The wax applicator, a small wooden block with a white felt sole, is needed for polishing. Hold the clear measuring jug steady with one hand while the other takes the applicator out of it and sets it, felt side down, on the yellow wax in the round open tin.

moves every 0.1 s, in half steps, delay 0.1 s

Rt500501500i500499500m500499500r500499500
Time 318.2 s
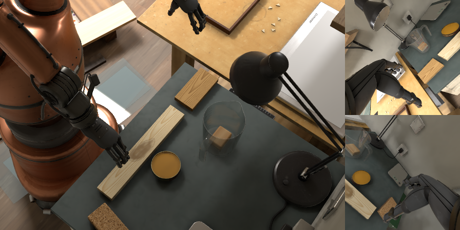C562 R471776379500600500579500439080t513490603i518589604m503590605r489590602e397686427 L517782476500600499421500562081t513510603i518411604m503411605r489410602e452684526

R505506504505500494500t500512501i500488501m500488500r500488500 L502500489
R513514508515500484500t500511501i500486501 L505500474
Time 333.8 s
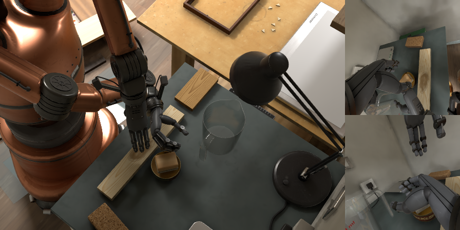C562 R514816402586515452454483413035t513515604i518563605m504563605r489563602e434775411 L482795400495597524480476595064t513473605i519397598m504394602r488399598e456701472

hold
hold
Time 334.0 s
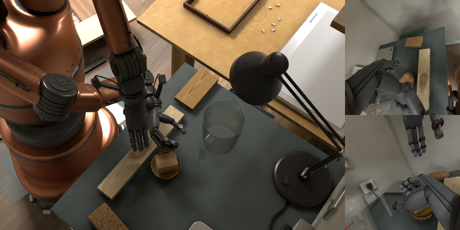C562 R513816403586515452454483413035t513515605i518563605m504563605r490564602e434775411 L482795400495597524480476595064t513473605i519397598m504394602r488399598e455701472

R492482513
R487464527
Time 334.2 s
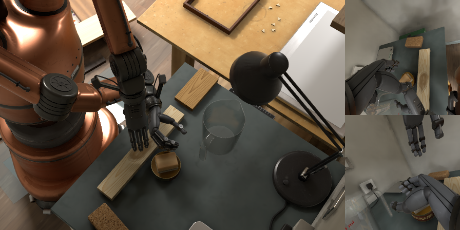C562 R513816403586515452454483413035t513515605i518563605m504563605r490564602e434775411 L482795400495597524480476595064t513473605i519397598m504394602r488399598e455701472

R485454534
R486452535
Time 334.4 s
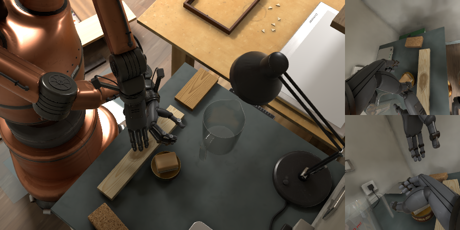C562 R512811406586515452454484413035t513515605i518563605m504563605r490564602e434772410 L482794400495597524480476595064t513472605i519397598m504394602r488399598e455701472

R489460528
R491472522
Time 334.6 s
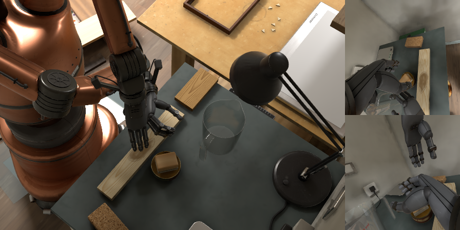C562 R510806410586515452454484413035t513515605i518563605m504563605r490564602e435769410 L482794400495597524480476595064t513472605i519397598m504394602r488399598e455701472

R496486511e499498498
hold
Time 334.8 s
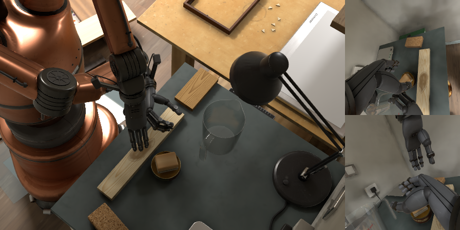C562 R509804412586515452454484413035t513515605i518563605m504563605r490564602e435767410 L482794400495597524480476595064t513473605i519397598m504394602r488399598e455701472

R500500500
hold
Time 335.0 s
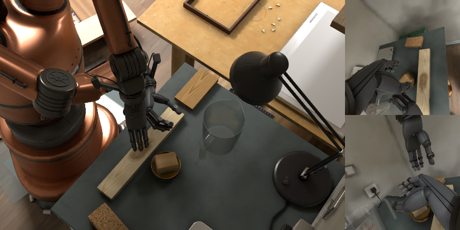C562 R509804412586515452454484413035t513515605i518563605m504563605r490564602e435767410 L482794400495597524480476595064t513473605i519397598m504394602r488399598e455701472

R498498501
hold
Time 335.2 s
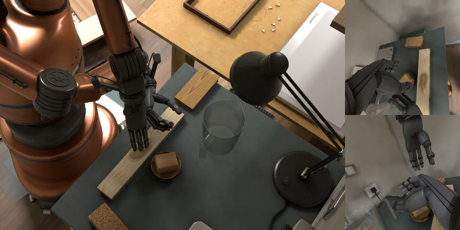C562 R509804412586515452454483413035t513515605i518563605m504563605r490564602e435768410 L482795400495597524480476595064t513473605i519397598m504394602r488399598e455701472

hold
hold
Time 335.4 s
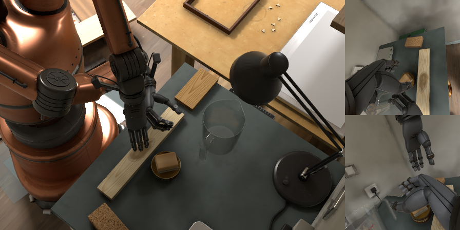C562 R509804412586515452454483413035t513515605i518563605m504563605r490564602e435767410 L482795400495597524480476595064t513473605i519397598m504394602r488399598e455701472

hold
hold
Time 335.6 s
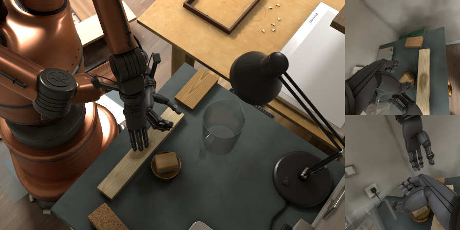C562 R509804412586515452454483413035t513515605i518563605m504563605r490564602e435767410 L482795400495597524480476595064t513473605i519397598m504394602r488399598e455701472

done
